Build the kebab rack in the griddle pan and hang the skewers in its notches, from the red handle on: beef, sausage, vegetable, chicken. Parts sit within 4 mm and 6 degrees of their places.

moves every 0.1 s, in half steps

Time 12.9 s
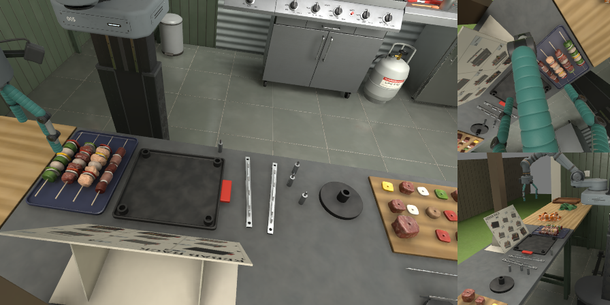C547 R411596337500600500401500512128e408500391

hold
B500503500
B500512500
B500525500
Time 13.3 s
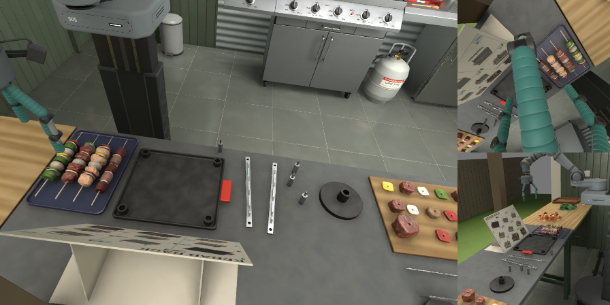C547 R413596337501600500401501512128e410500391

B500538500
B500548500
B500556500
B500561500
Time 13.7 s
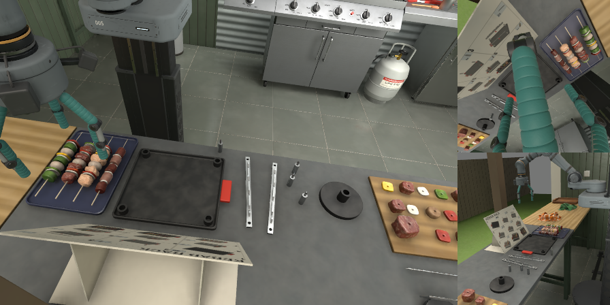C547 R436596334500600500401500512128e430499389

B500563500
B500564500
B500562500
B500557500
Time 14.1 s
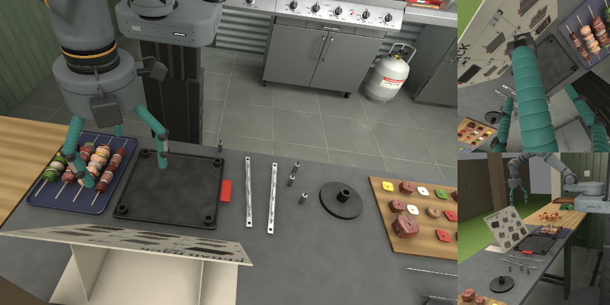C547 R463596331500600500401500512128e457500386

B500549500
B500540500
B500530500
B500518500
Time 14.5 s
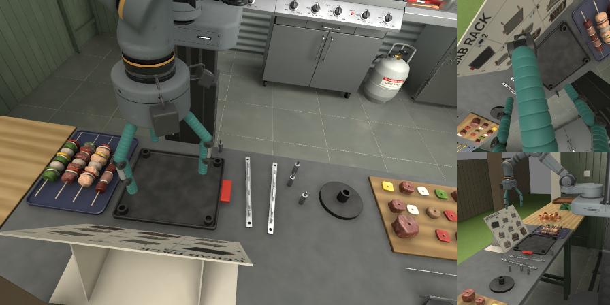C547 R480597329500600500401500512128e476500383

hold
hold
hold
hold
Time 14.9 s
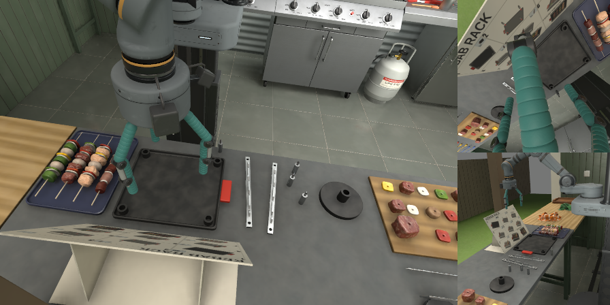C547 R479596329500600500401500512128e477500383

hold
hold
hold
hold
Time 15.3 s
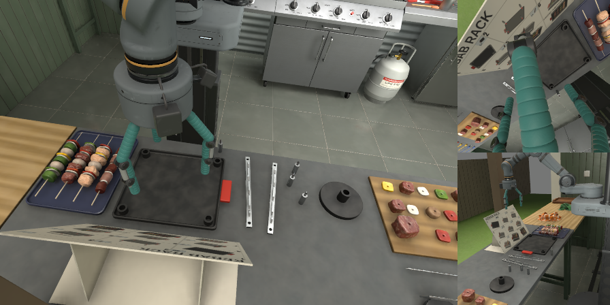C547 R480596329500600500401500512128e477500383

R520510508500500500460
R546522516500500500460
R574534526500500500460
R592542530500500500460
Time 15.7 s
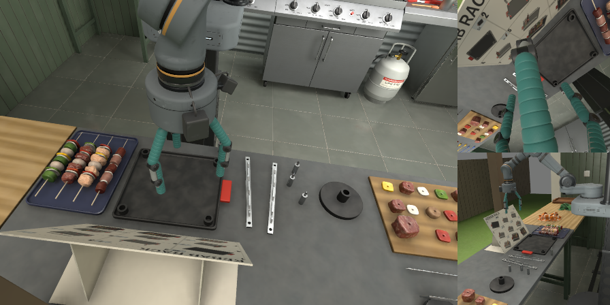C547 R491602333500600500401500512112e482500384

R601548536500500500460
R605552536500500500460
R606552538500500500460
R606550538500500500460
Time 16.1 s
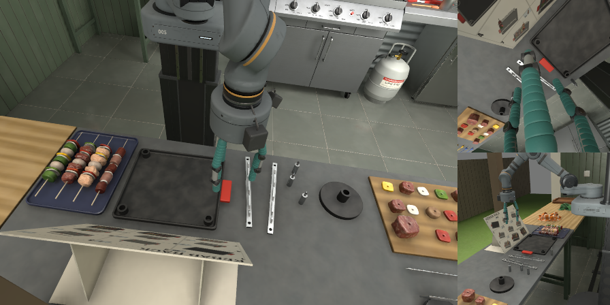C547 R514613341500600501401500513076e498503385

R606550538497500499460
R605552536
R605552536
R607550536500498500500
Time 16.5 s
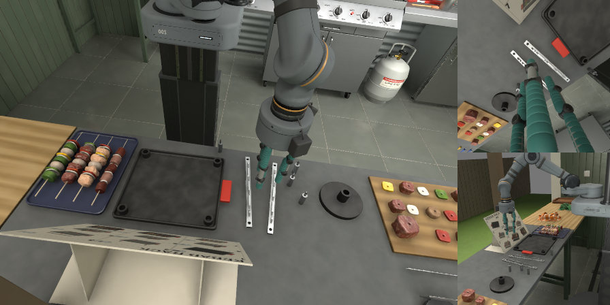C547 R537625349500600500401500512041e514509387

R608550538
R605552536
R603556537499500498500
R598560535
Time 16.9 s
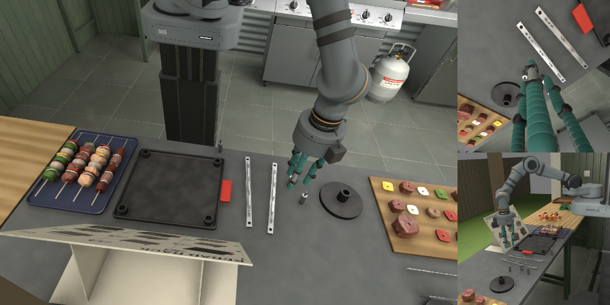C547 R559637357499600501401499512040e531520390

R588566529
R573568524
R545560514
R521544506
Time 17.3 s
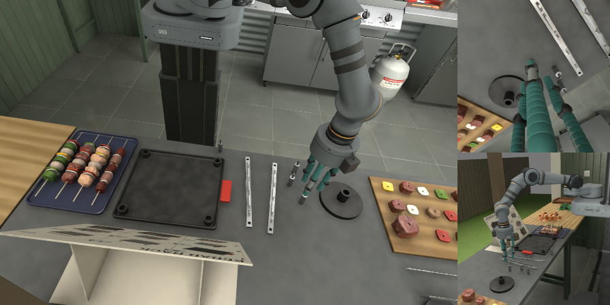C547 R573650362499600501401499512040e542535393

R504524499
hold
hold
hold
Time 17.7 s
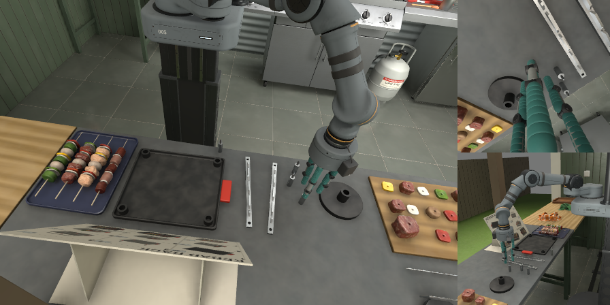C547 R573652362500600500401500512040e543538393

R499526503500500500493
R498550507
R500560506
R503550501
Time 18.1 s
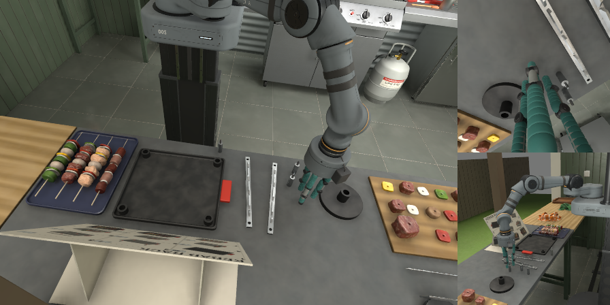C547 R573662363500600500401499512033e544545392

R500530500
hold
hold
R500500500499500498473
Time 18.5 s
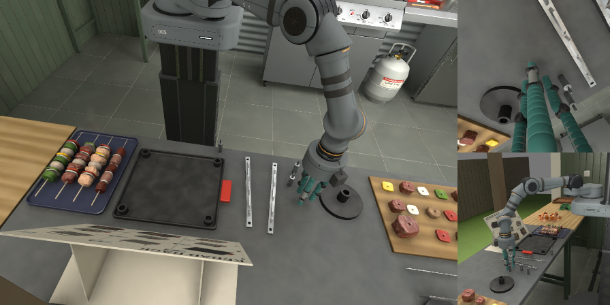C547 R573664363500600500401500512033e544548392

hold
hold
hold
hold
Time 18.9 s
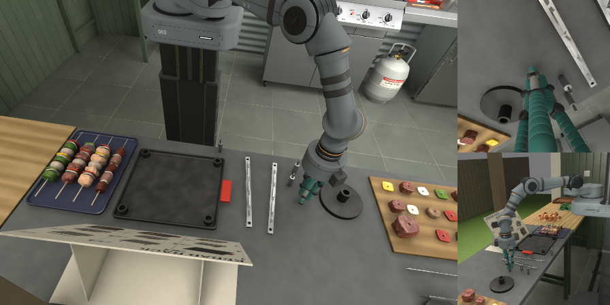C547 R573665363501600500401501512015e544548392

hold
hold
hold
hold
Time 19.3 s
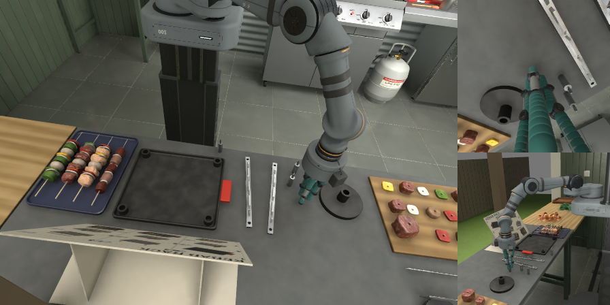C547 R573665363501600500401501512014e544548392

hold
R500474500
R497444499
R477418493
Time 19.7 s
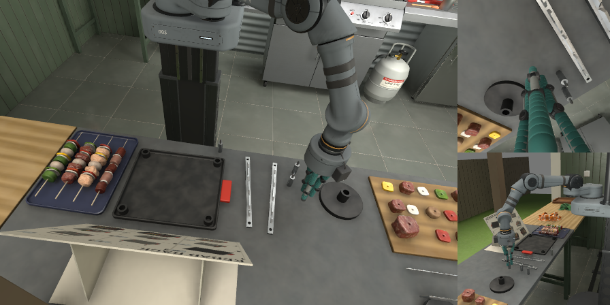C547 R572657362501600499401501512014e543542392

R451408487
R418426477
R390454469
R376478464
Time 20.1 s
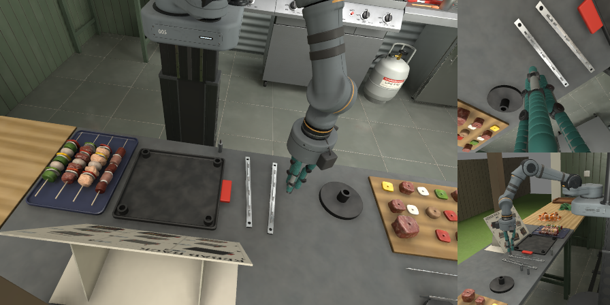C547 R553643357501600499401501512014e532524388

R374490464
R372498465
R374500464
R374504464
